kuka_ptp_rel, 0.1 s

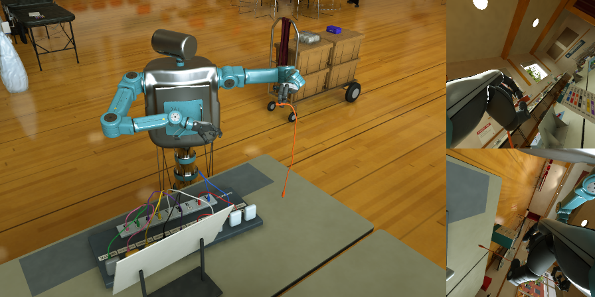R joints 79 24 -91 122 33 -28 -30, 372 133 311, 70 58 -43, -64 77 0, 29, tips 16 16 107, 16 78 108, 6 44 74. L joints -10 90 30 105 143 -20 -46, 522 375 544, 71 -41 -58, -50 29 -82, 1, tips 18 -34 106, 20 -56 108, 7 -45 62. Torso joints 387. Base. Camera 1916 -101 1244, -84 14 -53, 17 99 0

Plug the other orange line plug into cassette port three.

R: GRIP(29.5)
L: GRIP(0.1)
